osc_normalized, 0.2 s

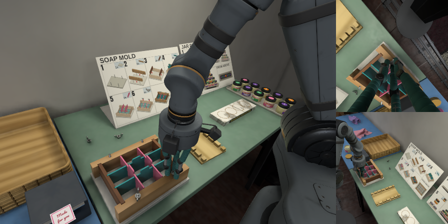R 364 -40 87, 1 -1 -100, -99 15 -1, 15. Base. Camera 163 255 539, 52 -64 -57, -74 -67 8

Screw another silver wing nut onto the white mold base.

[0.005, -0.001, 0.000, 0.002, 0.003, -0.685, 0.99, 0.000, 0.000, 0.000]
